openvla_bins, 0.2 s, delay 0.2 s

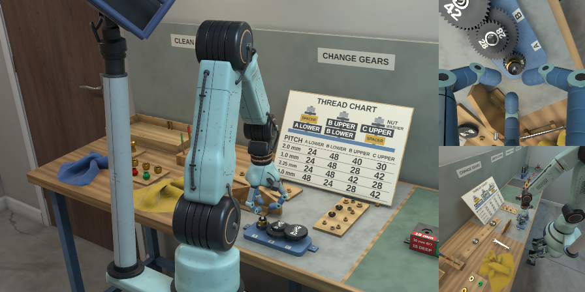R 126 178 1508, 7 91 41, -98 -2 21, 28, tips 0 -22 133, 19 11 133, -19 11 133. Base. Camera 863, -7 -91 -40

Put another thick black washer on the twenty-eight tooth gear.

158 117 131 126 115 122 51 128 128 128 128 128 128 128 128 128 128 128 128
